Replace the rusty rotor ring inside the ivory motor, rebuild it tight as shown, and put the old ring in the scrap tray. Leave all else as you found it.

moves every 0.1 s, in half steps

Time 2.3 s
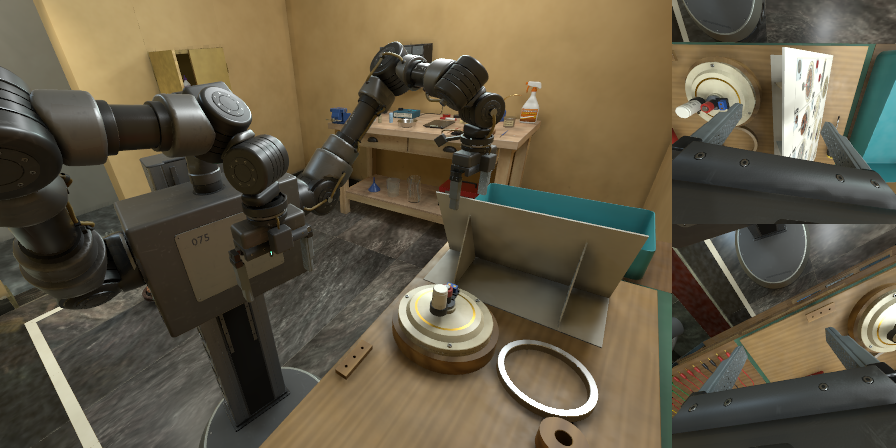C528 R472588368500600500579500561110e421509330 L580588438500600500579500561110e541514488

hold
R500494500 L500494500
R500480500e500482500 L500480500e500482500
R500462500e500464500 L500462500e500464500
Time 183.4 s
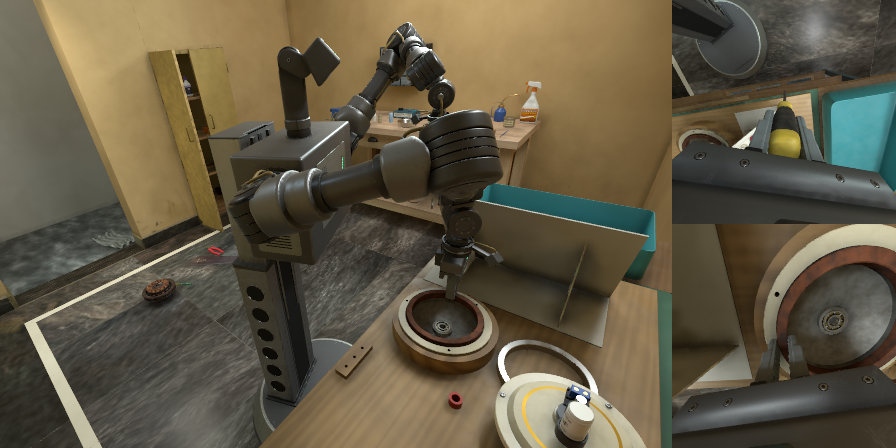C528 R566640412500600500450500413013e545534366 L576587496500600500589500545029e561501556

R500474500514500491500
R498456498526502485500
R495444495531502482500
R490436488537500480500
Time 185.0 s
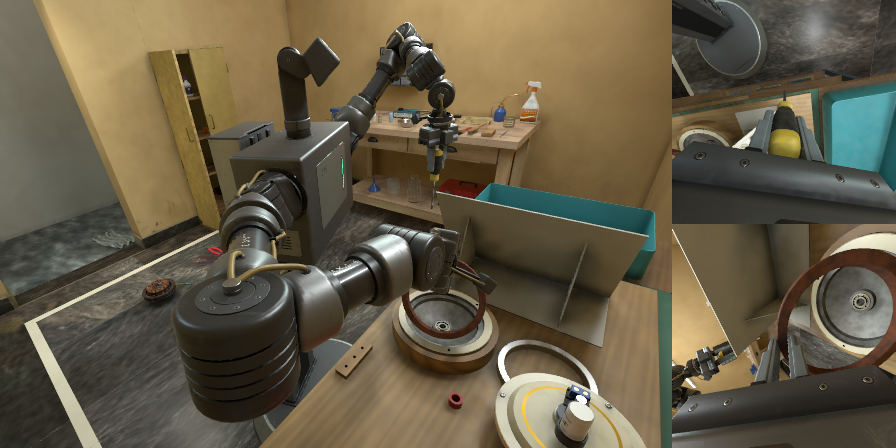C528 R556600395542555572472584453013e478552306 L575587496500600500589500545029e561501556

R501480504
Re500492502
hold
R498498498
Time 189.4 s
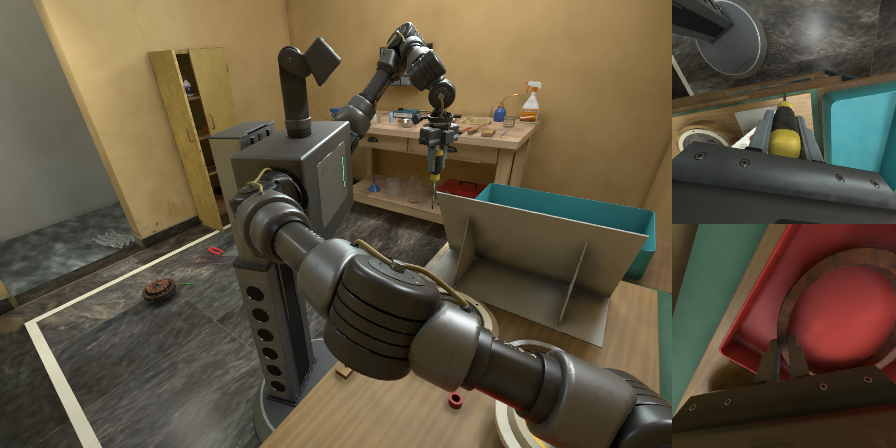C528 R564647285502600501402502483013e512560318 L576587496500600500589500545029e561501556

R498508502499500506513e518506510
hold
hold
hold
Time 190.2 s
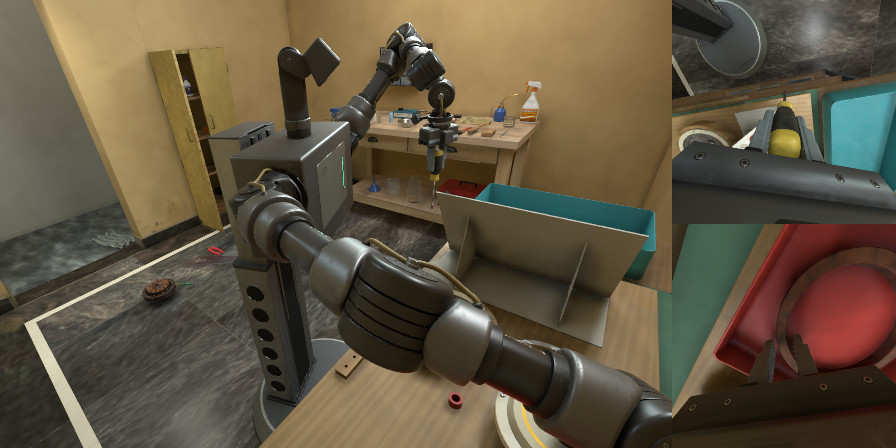C528 R563649286500600500402500483026e515560320 L575587496500600500589500545029e561501556

hold
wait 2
R500500500
R500502498
hold
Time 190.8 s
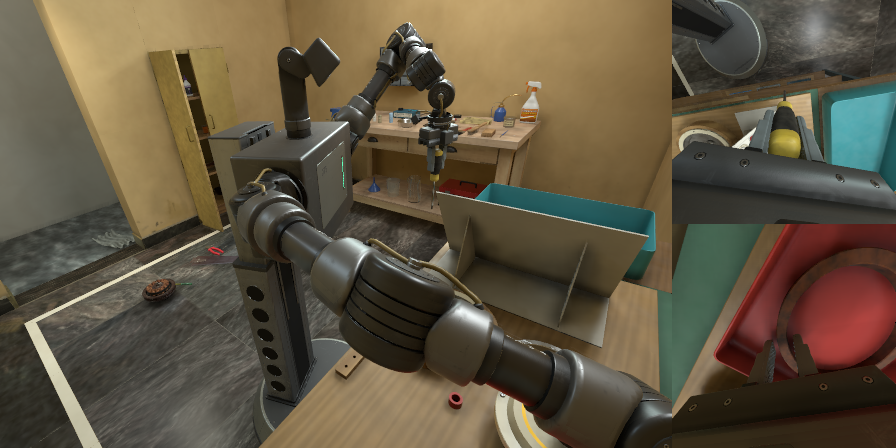C528 R563649285500600500402500483026e515561320 L575587496500600500589500545029e561501556

hold
hold
R500464500
R499428504500504500500
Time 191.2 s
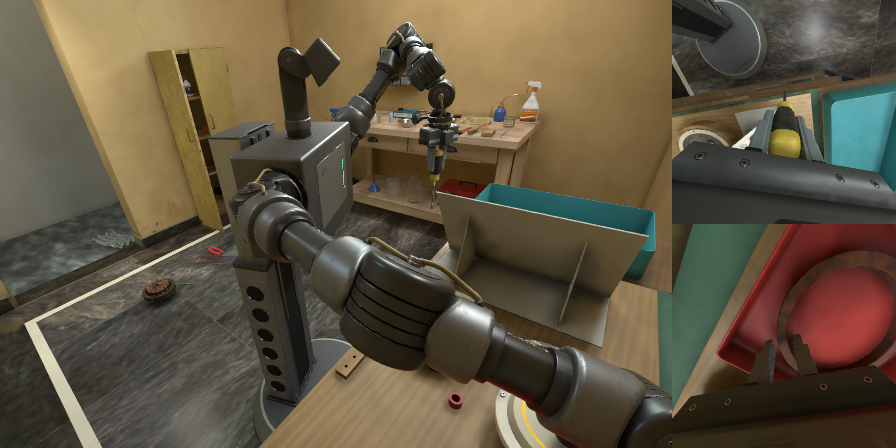C528 R564645285500600500401500483026e515560320 L576587496499600500589500545029e561501556

R496396518500516500500
R491392541500532500508
R481418578500544500500e438438476
R474454609500548500500e430446474
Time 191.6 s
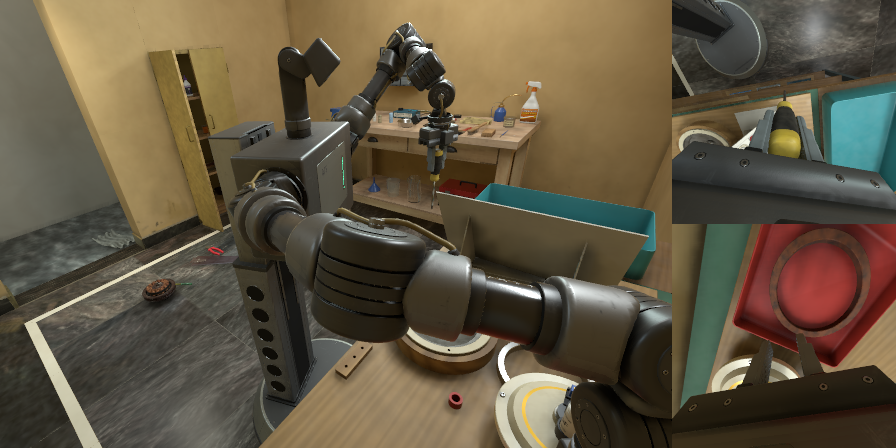C528 R562627296500600500400500505034e507547318 L576587496499600500589500545029e561501556

R467482630500550500500e439460478
R470490637500552500500e459468489
R475496640502552500500e482478498
R483496640502552500500e505484507
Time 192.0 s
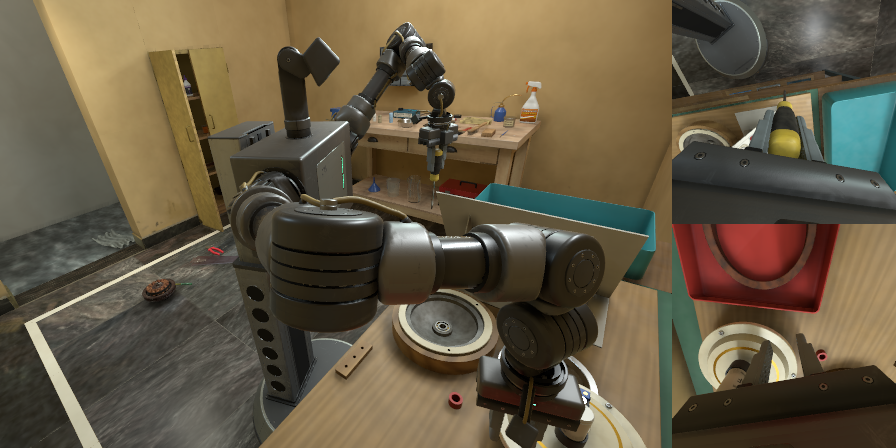C528 R557625322501600499408501539034e498540315 L575587496500600500589500545029e561501556

R502500640502552500500e532484521
R523504636502552500500e557478537
R547510629504552501500e582484553
R567514623504552501500e596496564
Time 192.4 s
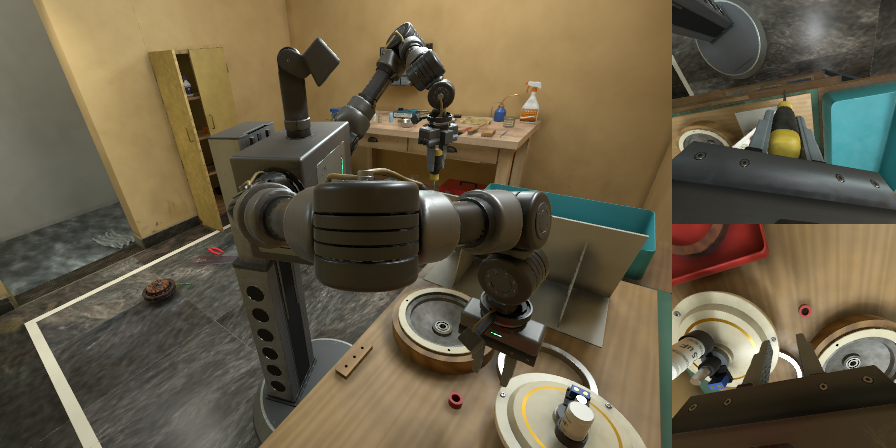C528 R562626348500600499427501568034e508537321 L575587496500600500589500545029e561501556

R583516613502552500500e604510574
R593518605502552500500e603514582
R599518600500552500500
R595518597500550498500
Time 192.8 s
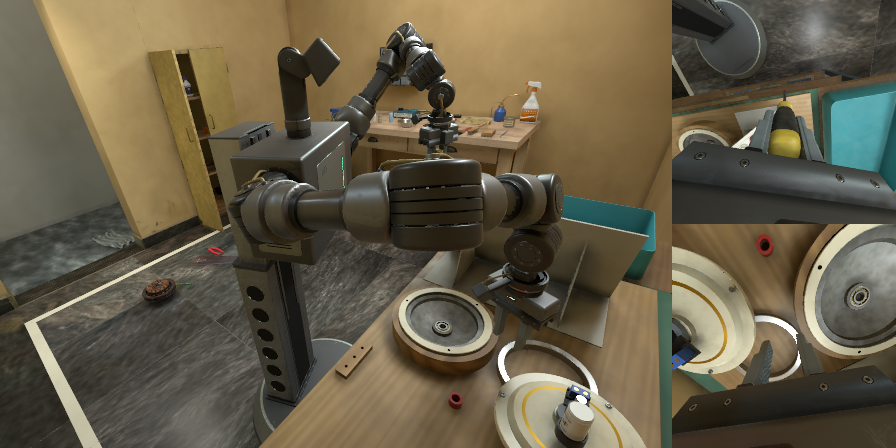C528 R581629368499600499455500589034e529539337 L576587496500600500589500545029e561501556

R582516584500544498500
R565512566500534498500
R539506537500520498500
hold
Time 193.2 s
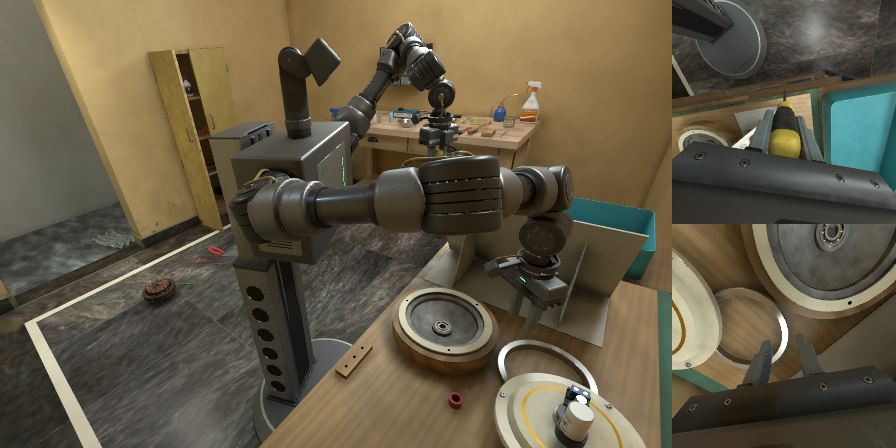C528 R592631379500600499474500597034e541543351 L576587496499600500589500545029e561501556

R500500500
hold
hold
R502530500
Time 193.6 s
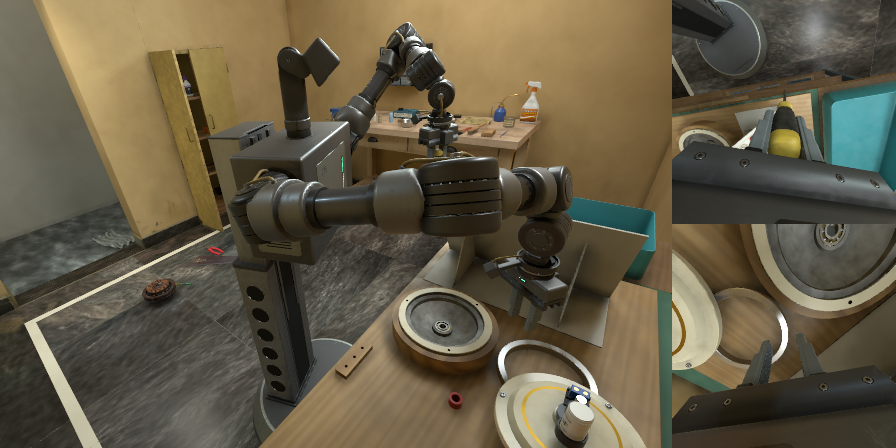C528 R592632379500600500474500597034e540544351 L576587496500600500589500545029e561501556

R502562500
R500584500
R500582498e512548503
R500566498
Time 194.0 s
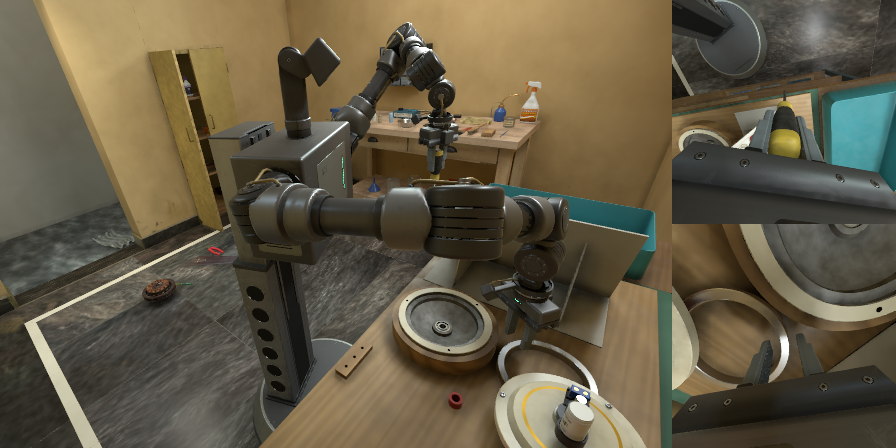C528 R592647379500600500474500597034e543553351 L576587496500600500589500545029e561501556

R498548500
R498524500
R498510500
hold
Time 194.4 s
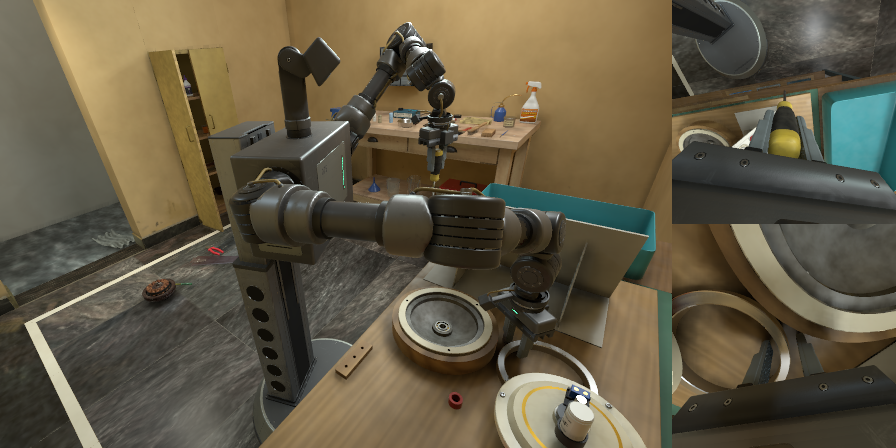C528 R592652379500600500474500597034e543557352 L576587496500600500589500545029e561501556

hold
R500498500500500500466
hold
hold
R500500500
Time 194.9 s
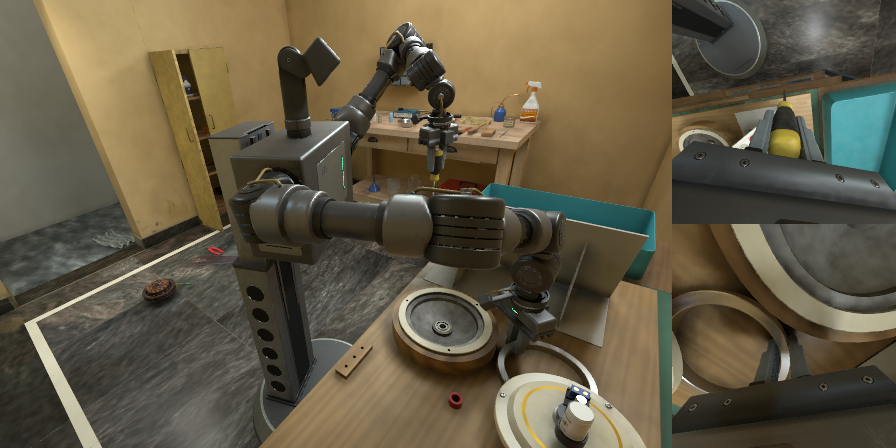C528 R592652379500600500474500597013e543556352 L576587496500600500589500545029e561501556

hold
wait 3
R511492515
R522486530
R534484542
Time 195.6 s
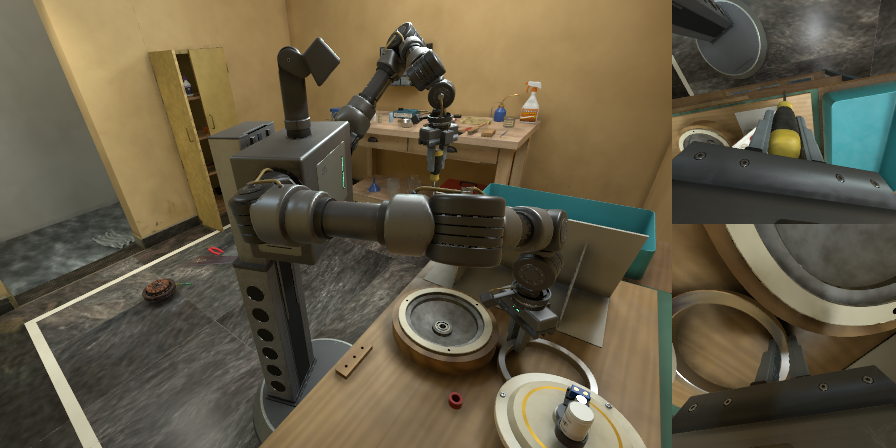C528 R594651381500600501474499597013e545557354 L576587496500600500589500545029e561501556

R535482545
R535482545
R532478540495500497500
R522466530
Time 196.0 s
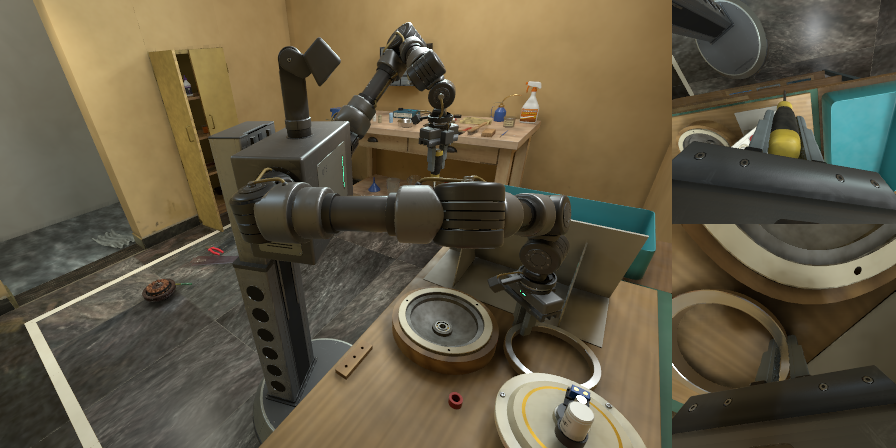C528 R601649390500600501474499597013e549557364 L576587496500600500589500545029e561501556

R511450517
R501440506
R489438504e492458498
R465436509498494502500e483444486
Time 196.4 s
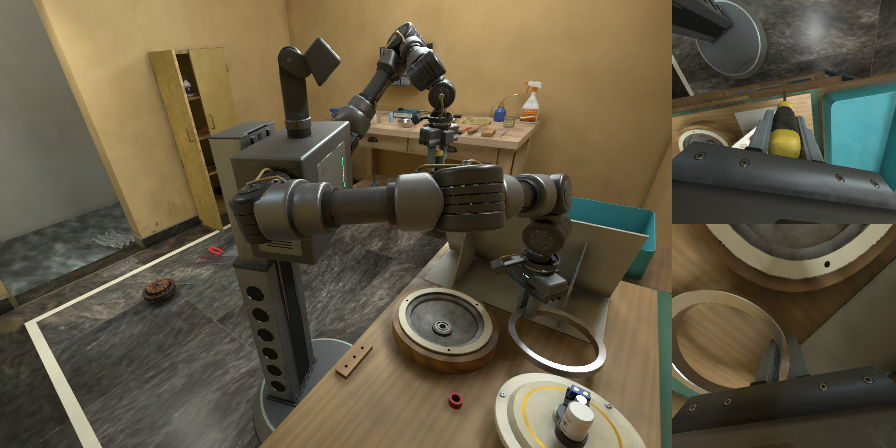C528 R602639392500600500474500597013e549550366 L576587496499600500589500545029e561501556

R437440517500486502500e472434469
R407458522501476504500e466442458
R390476525503470507500e466462449
R382490525506466510500e468478450
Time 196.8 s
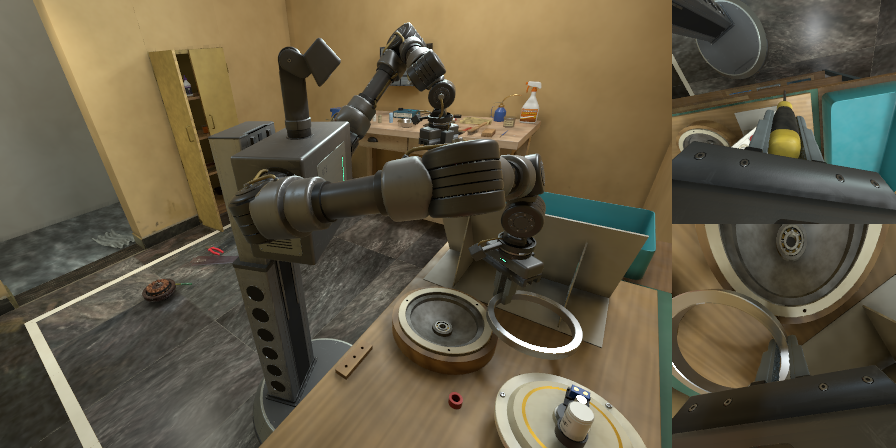C528 R586631396498600502461497592013e543541358 L576587496499600500589500545029e561501556

R384492525507466508500e470484452
R383492527507466508500e472488459
R383490529507464506500e474490461
R383490529507464506500e478492469
